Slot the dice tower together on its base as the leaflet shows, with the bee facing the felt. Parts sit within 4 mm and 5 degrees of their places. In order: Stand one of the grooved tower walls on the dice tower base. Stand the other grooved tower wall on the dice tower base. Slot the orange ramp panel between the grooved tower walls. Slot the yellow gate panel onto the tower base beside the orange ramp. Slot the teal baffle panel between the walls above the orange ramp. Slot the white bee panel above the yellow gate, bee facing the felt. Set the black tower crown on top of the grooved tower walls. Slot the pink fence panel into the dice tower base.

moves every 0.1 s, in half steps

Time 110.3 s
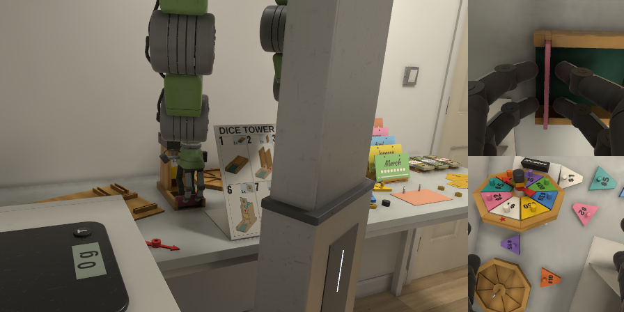C515 R573535582513594531565516425126t518426647i518574647m482574647r482426647e540517503 L473604520500600500457500590015t519515647i518485647m482485646r482516646e477532443

L499482498t500507500i500493500m500492500r500507500
L499464496t500512500i500488500m500487500r500512500
L496442485507500502500t500516500i500483500m500483500r500517500
L490422472512500505500t500516500i500483500m500483500r500517500
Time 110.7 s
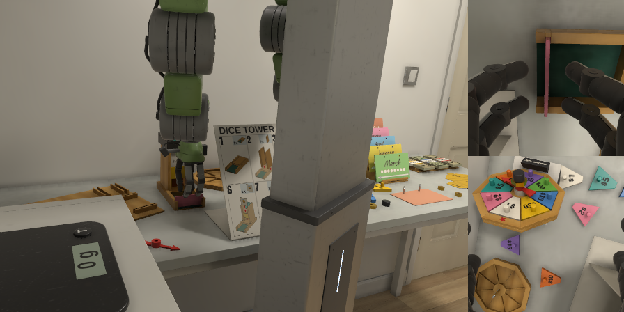C515 R573535582513594531565516425126t518426647i518574647m482574647r482426647e540517503 L473597519499600502457498590037t519527647i518474647m482474646r482526646e477532441

L480416451518500506500r500512500
L472416435521500506500
L465424420524500506500
L461434415525500508500
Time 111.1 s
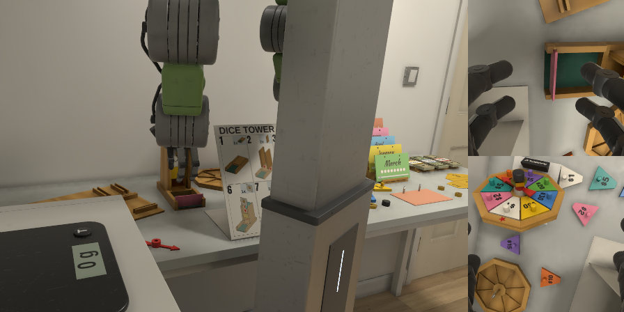C515 R573535582513594531565516425126t518426647i518574647m482574647r482426647e540517503 L467580507495598517458482589059t519538647i518463647m482462646r482538646e479530421

L461452415525500508500
L463468421525500508500
L474490441521500506500
L486508465515500506500
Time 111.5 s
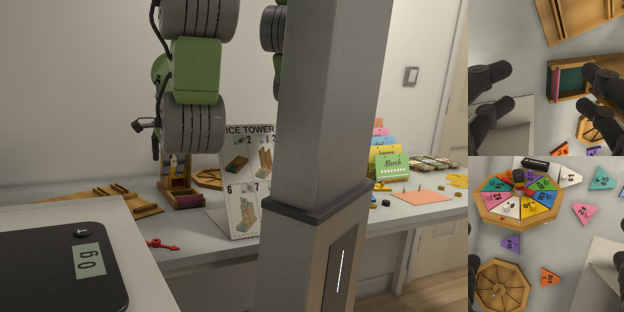C515 R573535582513594531565516425126t518426647i518574647m482574647r482426647e540517503 L460573492491593534459465584060t519538647i518462647m482462646r482538646e486526398

L493512485508500504500
hold
L499502498
hold
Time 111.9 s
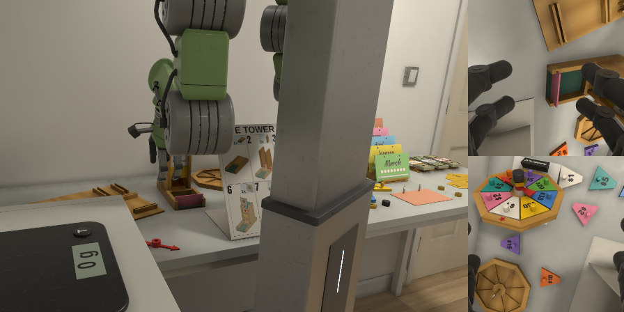C515 R573535582513594531565516425126t518426647i518574647m482574647r482426647e540517503 L459574491489592538460461583060t519538647i518462647m482462646r482538646e488526394

hold
hold
hold
hold
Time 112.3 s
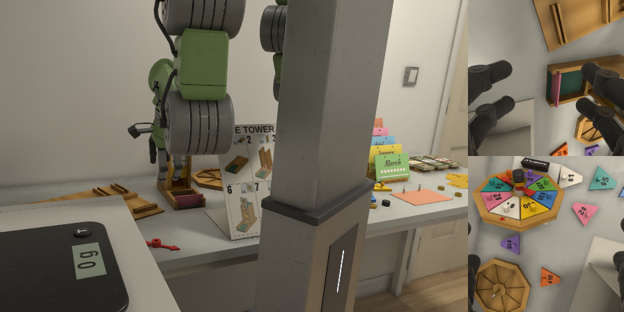C515 R573535582513594531565516425126t518426647i518574647m482574647r482426647e540517503 L459574490489592538460461583060t519538647i518462647m482462646r482538646e488526394

hold
hold
hold
hold
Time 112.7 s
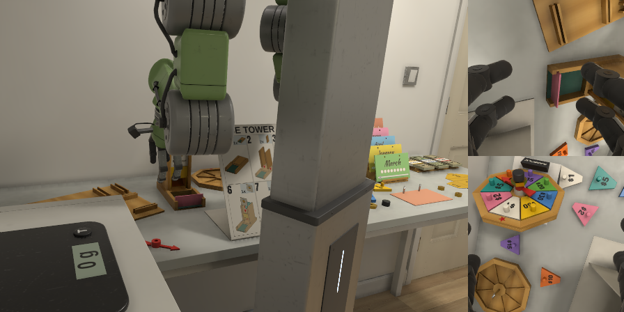C515 R573535582513594531565516425126t518426647i518574647m482574647r482426647e540517503 L459574490489592538460461583060t519538647i518462647m482462646r482538646e488526394

hold
hold
hold
hold
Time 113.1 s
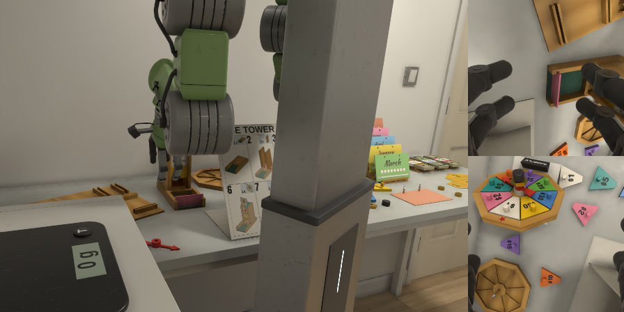C515 R573535582513594531565516425126t518426647i518574647m482574647r482426647e540517503 L459574490489592538460461583060t519538647i518462647m482462646r482538646e488526394

done
